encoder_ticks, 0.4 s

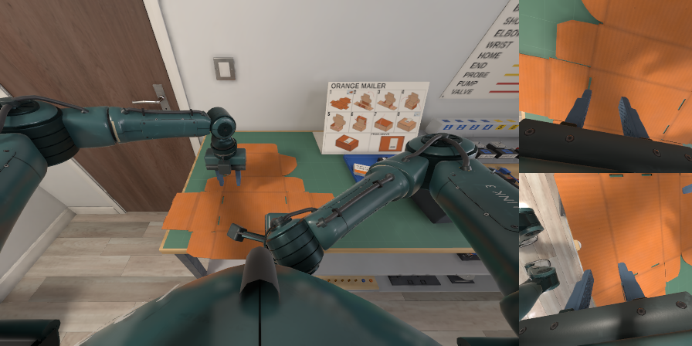R joints 81 19 -105 138 46 -93 30, 298 -27 927, 43 10 -90, 90 0 43, 40. L joints 93 26 -105 89 93 -78 63, 489 96 936, -1 1 -100, 0 -100 -1, 44. Torso joints 424. Base. Head 0 45. Camera 111 0 1354, 71 0 -71, 0 -100 0
2974,2266,854,3619,2576,991,2392,40,3110,2339,859,3060,3111,1166,2761,44,424,0,0,2048,2049,2560

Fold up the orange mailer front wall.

2910,2260,770,3591,2463,1015,2413,40,3060,2326,843,3039,3072,1205,2764,44,424,0,0,2048,2049,2559
